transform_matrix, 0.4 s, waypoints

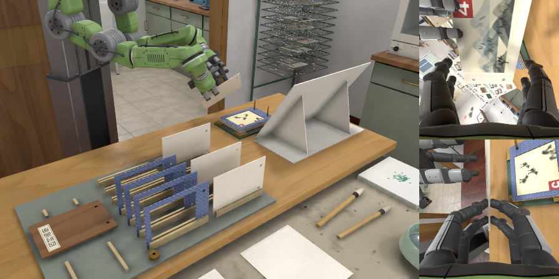R 491 -3 142, -6 69 -72, 75 -44 -49, 0, tips 18 -6 146, 18 7 146, -18 6 146, -18 -7 146. L 512 102 159, 75 -39 -53, -12 72 -69, 126, tips 19 73 147, 18 -74 147, -18 -74 147, -18 74 147. Base. Camera 979 -1184 651, -33 81 -49, 92 39 2
right matrix: 0.655 0.753 -0.060 0.491 0.571 -0.441 0.692 -0.003 0.495 -0.488 -0.719 0.142; gripper: 0.000; thumb: 0.018 -0.006 0.146; index: 0.018 0.007 0.146; middle: -0.018 0.006 0.146; ring: -0.018 -0.007 0.146
left matrix: -0.651 -0.116 0.750 0.512 -0.578 0.717 -0.391 0.102 -0.492 -0.688 -0.533 0.159; gripper: 0.126; thumb: 0.019 0.073 0.147; index: 0.018 -0.074 0.147; middle: -0.018 -0.074 0.147; ring: -0.018 0.074 0.147
base: 0.000 0.000 0.000

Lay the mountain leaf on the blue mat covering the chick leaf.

right matrix: 0.655 0.753 -0.060 0.491 0.571 -0.441 0.693 -0.003 0.496 -0.488 -0.719 0.143; thumb: 0.018 0.010 0.137; index: 0.018 -0.016 0.133; middle: -0.018 -0.017 0.132; ring: -0.018 0.016 0.133
left matrix: -0.673 -0.117 0.730 0.535 -0.570 0.711 -0.412 0.085 -0.471 -0.694 -0.545 0.138; thumb: 0.019 0.073 0.148; index: 0.018 -0.073 0.147; middle: -0.018 -0.073 0.147; ring: -0.018 0.073 0.147
